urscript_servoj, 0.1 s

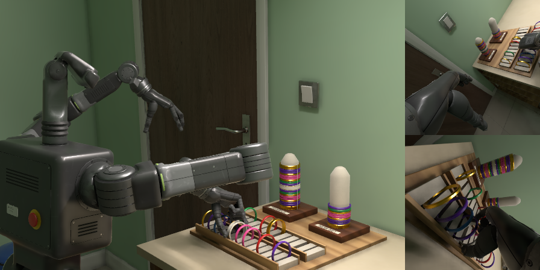R joints 103 33 -110 116 -128 105 -96, 473 -218 54, -12 -53 -84, 97 -22 0, 42, tips 15 8 125, 15 86 125, 7 44 71, -10 40 63, -21 39 57. L joints 105 39 -66 84 91 -83 4, 565 155 294, 0 -1 -100, -73 68 0, 96, tips 15 12 123, 21 -106 124, 4 -106 125, -13 -107 122, -28 -104 102. Torso joints 216. Base. Camera -743 -1186 691, 73 65 -22, 66 -75 -3
servoj([1.7998, 0.5822, -1.9155, 2.0164, -2.2412, 1.8381, -1.6784]) # right
rq_move(144) # right
set_thumb([0.015, 0.008, 0.125]) # right
set_index([0.015, 0.086, 0.125]) # right
set_middle([0.007, 0.044, 0.071]) # right
set_ring([-0.010, 0.040, 0.063]) # right
set_little([-0.021, 0.039, 0.057]) # right
servoj([1.8377, 0.6859, -1.1486, 1.4679, 1.5970, -1.4455, 0.0717]) # left
rq_move(0) # left
set_thumb([0.015, 0.012, 0.123]) # left
set_index([0.021, -0.106, 0.124]) # left
set_middle([0.004, -0.106, 0.125]) # left
set_ring([-0.013, -0.107, 0.122]) # left
set_little([-0.028, -0.104, 0.102]) # left
set_torso([0.216])
set_base([0.000, 0.000, 0.0000])

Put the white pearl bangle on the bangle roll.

servoj([1.8102, 0.5836, -1.9174, 2.0207, -2.2329, 1.8376, -1.6780]) # right
rq_move(185) # right
set_thumb([0.016, 0.021, 0.124]) # right
set_index([0.016, 0.074, 0.125]) # right
set_middle([0.007, 0.044, 0.068]) # right
set_ring([-0.010, 0.040, 0.061]) # right
set_little([-0.020, 0.040, 0.055]) # right
servoj([1.8404, 0.6854, -1.1477, 1.4673, 1.5977, -1.4474, 0.0722]) # left
set_torso([0.215])
set_base([0.000, 0.000, 0.0003])
